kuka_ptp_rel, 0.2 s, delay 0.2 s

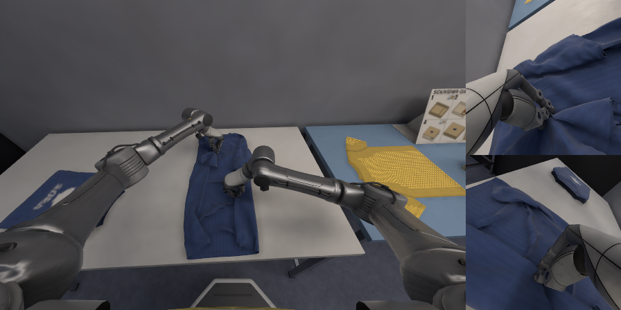R joints 43 36 -61 117 63 -65 -15, 488 -7 26, 0 -5 -100, -3 100 -5, 0, tips 17 42 135, 20 56 136, 6 53 135, -11 51 132. L joints 59 25 -50 62 74 -65 -32, 759 97 32, -5 13 -99, -37 92 14, 0, tips 20 -56 131, 29 -59 137, 5 -41 129, -11 -52 131. Torso joints 746. Base. Head 0 46. Camera 137 0 645, 69 0 -72, 0 -100 0

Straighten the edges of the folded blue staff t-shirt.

R: GRIP(22.9)
R: SET_thumb({thumb_x -4.0, thumb_y -32.8, thumb_z 5.9})
R: SET_index({index_x 2.0, index_y 30.4, index_z 4.1})
R: SET_middle({middle_x 0.0, middle_y 17.6, middle_z 1.9})
R: SET_ring({ring_x 0.8, ring_y 20.1, ring_z -0.8})
L: PTP_REL {A1 -0.01, A2 0.03, A3 0.00, A4 0.07, A5 -0.01, A6 0.00, A7 0.04}
L: GRIP(16.3)
L: SET_thumb({thumb_x -4.9, thumb_y 39.5, thumb_z 11.7})
L: SET_index({index_x 4.1, index_y -34.9, index_z 7.2})
L: SET_middle({middle_x -1.1, middle_y -26.1, middle_z 3.4})
L: SET_ring({ring_x 0.0, ring_y -20.9, ring_z -0.8})
